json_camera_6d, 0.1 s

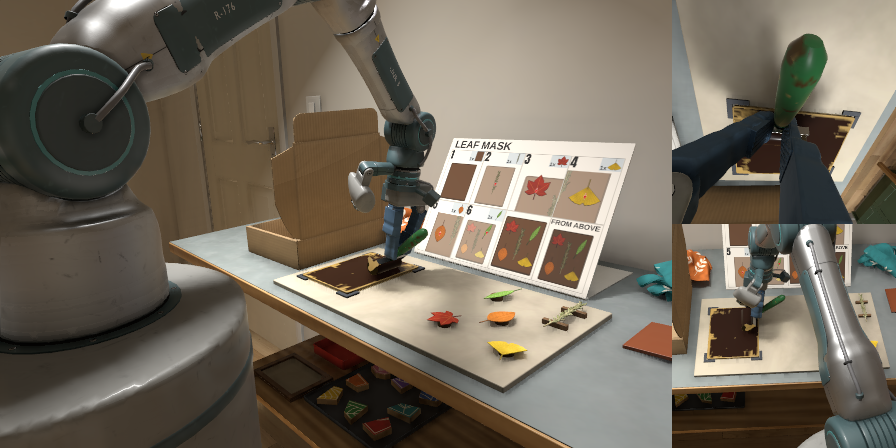R 117 57 1006, -10 95 28, -87 6 -50, 13. Base. Camera 1176, -6 -97 -25
{"arm": {"position": [0.117, 0.057, 1.006], "rotation": [0.491, 0.292, -0.821, -0.866, 0.060, -0.497], "gripper": 0.013}, "base": [0.000, 0.000, 0.000]}

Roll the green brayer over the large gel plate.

{"arm": {"position": [0.137, 0.063, 0.982], "rotation": [0.489, 0.286, -0.824, -0.867, 0.060, -0.494], "gripper": 0.004}, "base": [0.000, 0.000, 0.000]}
